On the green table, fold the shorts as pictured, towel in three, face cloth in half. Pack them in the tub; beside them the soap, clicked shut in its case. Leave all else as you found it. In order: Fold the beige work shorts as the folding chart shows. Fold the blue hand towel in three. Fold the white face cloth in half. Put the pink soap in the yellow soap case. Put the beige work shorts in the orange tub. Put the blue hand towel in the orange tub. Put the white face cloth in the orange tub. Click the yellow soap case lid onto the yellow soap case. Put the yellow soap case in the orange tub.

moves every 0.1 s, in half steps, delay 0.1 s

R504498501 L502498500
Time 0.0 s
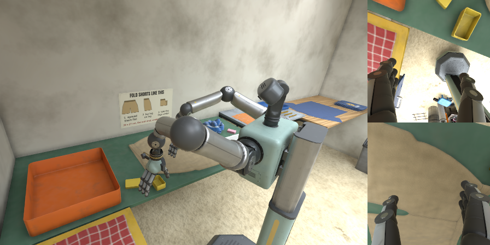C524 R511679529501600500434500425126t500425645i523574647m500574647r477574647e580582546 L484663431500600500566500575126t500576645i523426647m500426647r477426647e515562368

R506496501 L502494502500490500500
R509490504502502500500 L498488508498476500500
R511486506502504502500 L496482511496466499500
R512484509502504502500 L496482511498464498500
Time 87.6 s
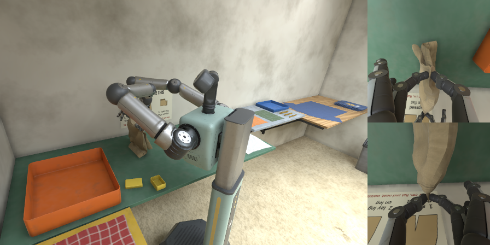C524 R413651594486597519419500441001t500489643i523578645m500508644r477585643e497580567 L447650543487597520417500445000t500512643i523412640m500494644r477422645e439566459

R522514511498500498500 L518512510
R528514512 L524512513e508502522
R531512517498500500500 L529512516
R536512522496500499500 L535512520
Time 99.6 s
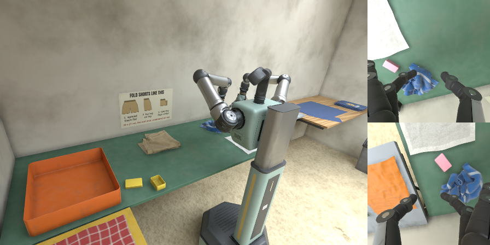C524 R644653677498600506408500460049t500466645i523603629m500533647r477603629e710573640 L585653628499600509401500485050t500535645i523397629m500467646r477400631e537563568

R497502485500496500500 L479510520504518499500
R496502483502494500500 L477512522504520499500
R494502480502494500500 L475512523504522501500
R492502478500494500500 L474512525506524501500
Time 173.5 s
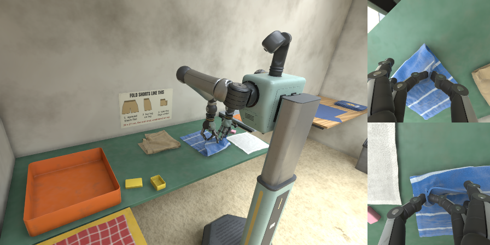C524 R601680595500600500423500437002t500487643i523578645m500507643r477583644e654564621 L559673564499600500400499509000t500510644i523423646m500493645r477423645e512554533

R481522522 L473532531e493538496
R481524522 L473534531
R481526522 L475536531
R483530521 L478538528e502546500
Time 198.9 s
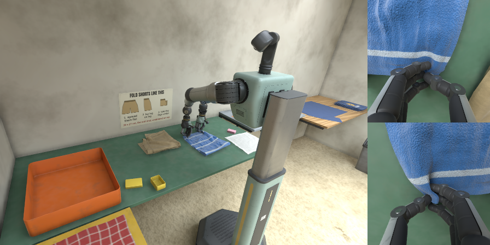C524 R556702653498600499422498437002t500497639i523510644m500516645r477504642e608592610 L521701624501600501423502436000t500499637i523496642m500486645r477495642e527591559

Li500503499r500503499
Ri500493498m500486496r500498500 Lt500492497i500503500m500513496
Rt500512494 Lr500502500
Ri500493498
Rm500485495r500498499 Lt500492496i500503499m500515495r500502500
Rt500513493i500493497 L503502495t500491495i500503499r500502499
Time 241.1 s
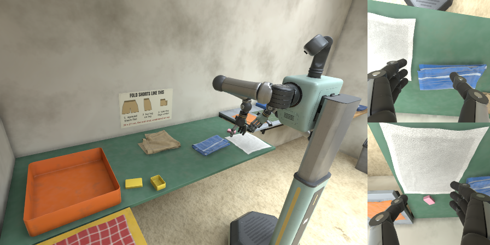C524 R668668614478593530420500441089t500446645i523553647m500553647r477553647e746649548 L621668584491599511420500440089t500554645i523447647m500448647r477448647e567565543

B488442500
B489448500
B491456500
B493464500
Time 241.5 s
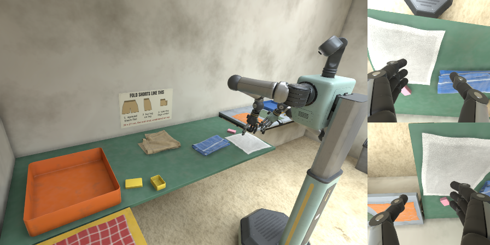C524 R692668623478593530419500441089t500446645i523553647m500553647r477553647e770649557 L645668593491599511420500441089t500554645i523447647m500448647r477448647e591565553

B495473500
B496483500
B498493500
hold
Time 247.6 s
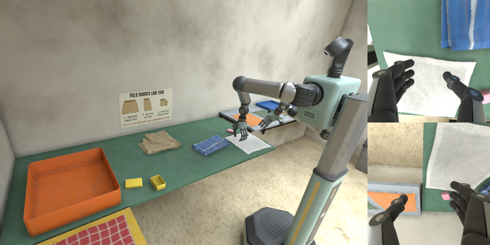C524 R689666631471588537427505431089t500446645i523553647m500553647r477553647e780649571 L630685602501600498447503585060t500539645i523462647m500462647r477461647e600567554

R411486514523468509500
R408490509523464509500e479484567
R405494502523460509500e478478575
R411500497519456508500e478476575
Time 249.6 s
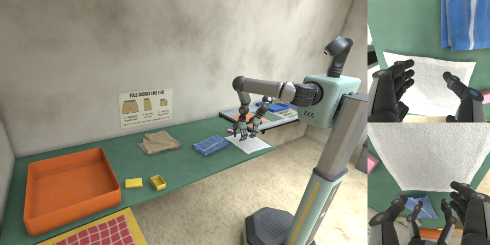C524 R652680613461592489551511415090t500446645i523553647m500553647r477553647e750599639 L630685602502600498447503585060t500539645i523462647m500462647r477461647e600566554

R563512530503494474500e476434517
R564508536505498475500e477436513
R563504542507500475500e479440510
R560500544507502477500e482450506
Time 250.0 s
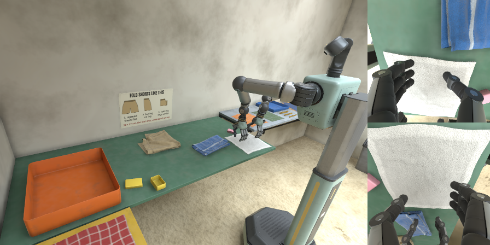C524 R666684619480598490557504418090t500446645i523553647m500553647r477553647e746585644 L630685602502600498447503585060t500539645i523462647m500462647r477461647e600566554

R554496542506504481500e487454505
R549496539506504483500e489458504
R542494534505504485500e487466501
R533492526504504489500e494476501
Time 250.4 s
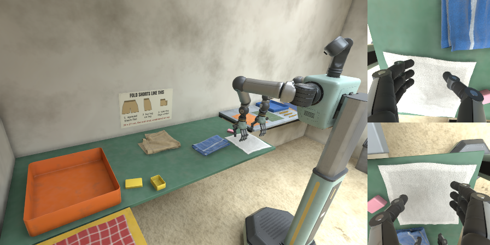C524 R678684629495600495555499416090t500446645i523553647m500553647r477553647e744574645 L630686602502600498447503585060t500539645i523462647m500462647r477461647e600566554

R525494518504502493500e492482500
R514496509501502494500
hold
R500498500500500500500
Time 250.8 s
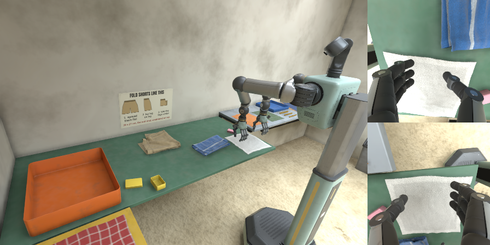C524 R683683633501600498553497415090t500446645i523553647m500553647r477553647e743570646 L630686602501600498447503585060t500539645i523462647m500462647r477461647e600567554

hold
hold
R503506497t500502500m500499500r500499500 L502504498
R503514495t500506500i500497500m500496500r500496500 L504512501
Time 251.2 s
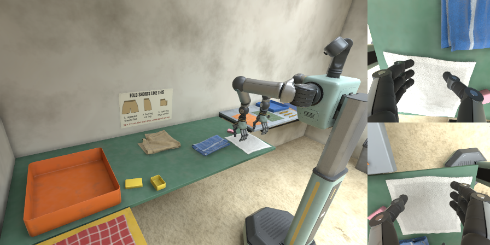C524 R683683634501600498553497415089t500446645i523553647m500553647r477553647e743570646 L630686602502600498447503585060t500539645i523462647m500462647r477461647e600567554

R503524495t500509500i500493500m500492500r500493500 L506522501e505528503
R503532495t500511500i500490500m500490500r500490500 L506528501e503540497
R505538495i500489500m500488500r500489500 L504532499
R506542493t500506500i500496500m500495500r500495500 L504534499
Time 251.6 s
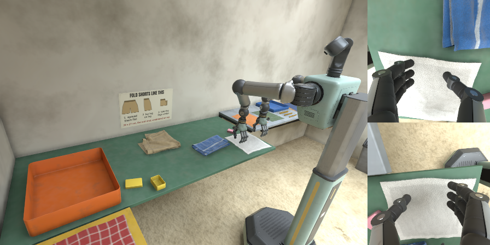C524 R684689633502600498553497415073t500454645i523545647m500545647r477545647e742573645 L631691603502600498447503585060t500539645i523462647m500462647r477461647e601572554

R503542495t500504500i500496500m500495500r500495500 L506534499
R503540497t500496500i500499500m500499500r500499500 L506532499
R503534497t500506499i500491499m500492499r500491499 L502528500
R503528497t500502500i500498500m500498500r500498500 L502522498
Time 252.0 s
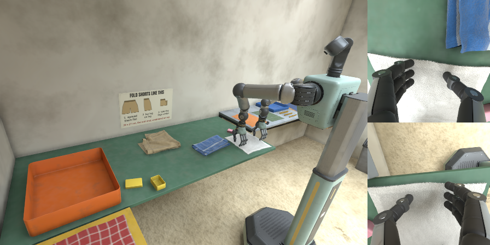C524 R684698632502600497553497415065t500457645i523541647m500540647r477540647e741579644 L632698603501600497447503585060t500539645i523462647m500462647r477461647e603577556

R500522498t500507499i500497500m500497500r500497500 L502516498
R500516498t500501500i500501500m500502500r500502500 L502510498
L500506498r500501500
R503508497m500502500 Li500501500
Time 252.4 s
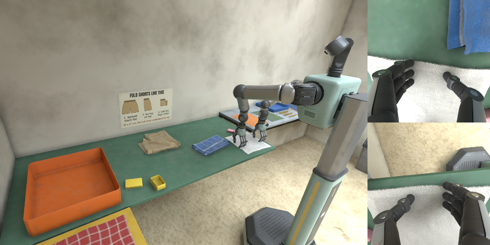C524 R684702632501600498553498415059t500461645i523538647m500537646r477537646e740582643 L632701603501600498447502585060t500539645i523462647m500462647r477461647e604580556

Rr500502500
Lt500501500m500501500
Rm500502501r500502501
hold
Rt500501501i500498500m500499501r500499501 L502508498t500499500i500502500m500502500r500502500
Rt500504500m500498500 Lt500497500
Rt500510499i500495500m500495500r500495500 Lt500489499i500506500m500506500r500506500
Rt500516497i500492499m500492499r500492499 Lt500482497i500509499m500509499r500509499
Rt500518497i500491499m500491499r500490499 Lt500478495i500512498m500512498r500512498
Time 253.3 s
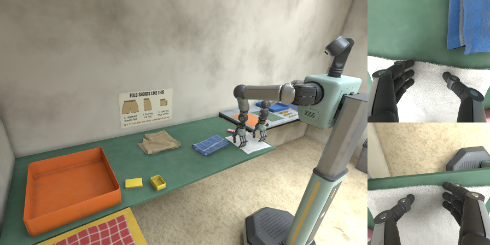C524 R684702632501600498553498415057t500462645i523536647m500536647r477537647e740582643 L632701604501600498447502585058t500538644i523463647m500462647r477462647e604580556

Rt500518496i500490498m500489498r500489498 L501506496t500480495i500512498m500513498r500513498
Rt500511498i500493499r500492499 Lt500488497i500509499
Rt500504500i500495500m500494500r500494500 Lt500498500i500504500m500504500r500504500
Rt500499502 Lt500510503i500497501m500497501r500497501
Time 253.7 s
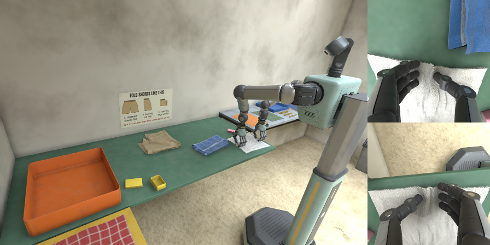C524 R684702632501600497553497415029t500480641i523526645m500526645r477527645e740582642 L632702603502600497447503585025t500517640i523474645m500474645r477474645e605580556

Rt500497502m500498501r500498501 Lt500516505i500493502m500493502r500494502
Rt500496502 Lt500517504i500493502m500493502r500493502
R502504500t500496502i500500501m500499501r500499501 Lt500515503i500493502m500493502r500493502
Rt500496502 Lt500513502i500494501m500494501r500494501
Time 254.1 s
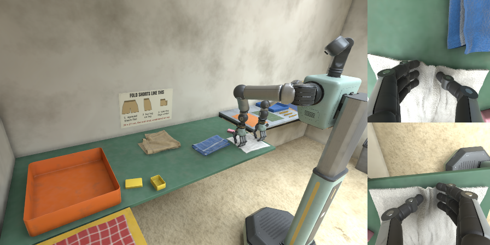C524 R684702632501600497553497415027t500480642i523524646m500524645r477525645e740582642 L632701604502600498447503585037t500526644i523472646m500472646r477472646e604580556

Rt500496502 Lt500511502i500495501m500495501r500495501
Rt500496502 Lt500503501i500499501m500499501r500500501
Rt500495501i500501500m500501500r500501500 Lt500494500i500503500m500503500r500503500
Rt500492502i500504501m500503501r500503501 Lt500484497i500508499m500508499r500508499
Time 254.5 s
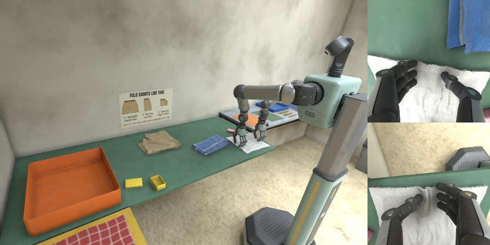C524 R684702632501600497553497415028t500479643i523524646m500524646r477525646e740582642 L632701604501600498447502585049t500535645i523468647m500468647r477468647e604580556

Rt500491502i500505501m500505501r500505501 Lt500476493i500513497m500512497r500512497
Rt500491502i500505500 Lt500478493i500512497m500512497r500512497
Rt500490502m500505501r500505501 Lt500489497i500508499m500508499r500508499
Rt500490502m500505501r500505501 Lt500499501m500504501
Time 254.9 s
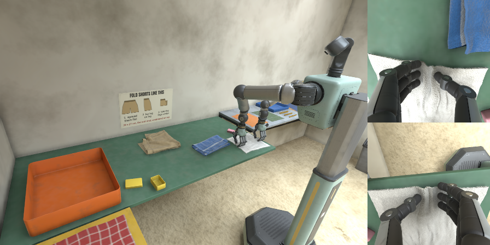C524 R684702632501600498553497415033t500475644i523528647m500526646r477526646e740582643 L632702603502600498447503585022t500517641i523478645m500477644r477477645e604580556

Rt500490502m500505501 Lt500504503i500501501r500501501
Rt500496501i500498500m500501500r500501500 Lt500505503i500500501m500500501r500500501
Rt500499501i500499500 Lt500506503i500498501m500498501r500498501
Rt500505499i500497499m500497499r500497499 Lt500510503i500495502m500495502r500495502
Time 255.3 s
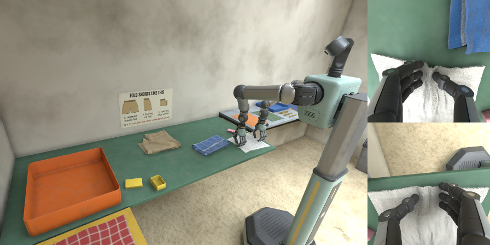C524 R684702632501600498553498415040t500471644i523529647m500528647r477529646e740582643 L632701603502600498447503585018t500516642i523481645m500480645r477480645e604580556

Rt500510498i500495499m500494499r500495499 Lt500512503i500492502m500493502r500493502
Rt500513497i500494499m500492499r500493499 Lt500511502i500492501m500493501r500493501
Rm500494499 Lt500511502i500492501m500492501r500493501
Rt500506499 Lt500510502m500493501r500493501
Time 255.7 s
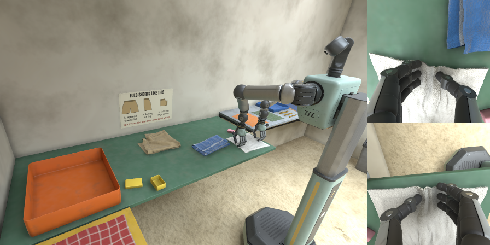C524 R684702632501600498553498415027t500479643i523524646m500524646r477524645e740582643 L632701604501600498447503585030t500524644i523476646m500476646r477476646e604580556

Rt500501501m500498500r500498501 Li500495501m500494501
Rt500498502 Lt500508501i500496501
Rt500497502m500499501 Lt500502501i500500501m500500501r500500501
Rt500496502i500500501m500500501r500500501 Lt500497500i500502500m500502500r500502500
Rt500493502i500502501m500502501r500502501 Lt500486497i500507499m500507499r500507499
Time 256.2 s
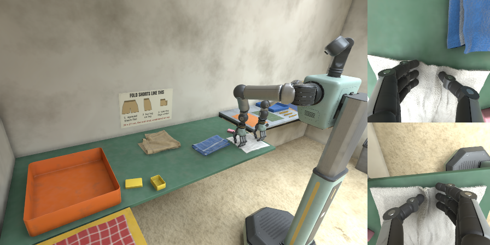C524 R684702632501600497553497415022t500482643i523523646m500522645r477522646e740582642 L632701604501600498447502585040t500530645i523472647m500472647r477472647e604580556

Rt500492502m500503501r500503501 Lt500478493i500511497m500511497r500511497
Rt500491502m500504501 Lt500478492i500512497m500512497r500512497
Rt500491502m500504501r500503501 Lt500487496
Rt500491502i500501500m500504501r500504501 Lt500498500i500504500m500504500r500504500
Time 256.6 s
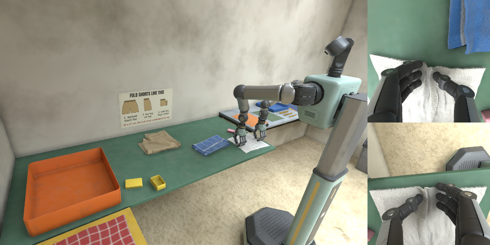C524 R684702632501600497553497415026t500479643i523524646m500522646r477523646e740582642 L632702603502600498447503585016t500514640i523481645m500480645r477480645e604580556

Rt500498501i500499500m500501500r500501500 Lt500503503i500500501m500501501r500501501
Rt500503500i500497500m500498500r500498500 Lt500508504i500497502m500498502r500497502
Rt500509498i500495499m500495499r500496499 Lt500512505i500494502m500495502r500494502
Rt500513496i500493498m500493498r500493498 Lt500513504i500493502m500495502r500494502
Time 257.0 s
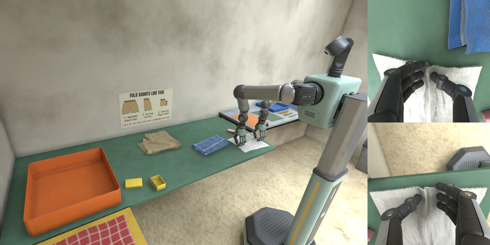C524 R684702632501600498553498415029t500477644i523523646m500523646r477523646e740582643 L632701603502600498447503585013t500513641i523483645m500482645r477483645e604580556

Rt500511497m500494499r500494499 Lt500512503i500493502m500494502r500493502
Rt500505499i500497499m500497500r500497500 Lt500511503i500494502r500494502
Rt500499502i500500501r500499501 Lt500510502i500495501m500495501
Rt500497502m500500501r500500501 Lt500509502i500495501m500495501r500495501
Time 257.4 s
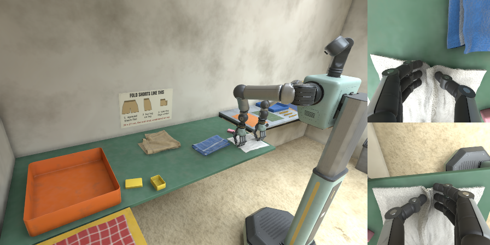C524 R684702632501600497553497415013t500487641i523517645m500518645r477518645e740582642 L632701604501600498447502585026t500522644i523478646m500479646r477478646e604580556

Rt500496502i500501501r500501501 Lt500501500i500500501m500500501r500499500
Rt500494502i500501500m500502501r500502501 Lt500492498i500505499m500505499r500504499
Rt500492503i500502501m500503502r500503502 Lt500483495i500509498m500509498r500509498
Rt500492503 Lt500476491i500513496m500513496r500513496
Rt500495502 Li500511497m500511497r500511497
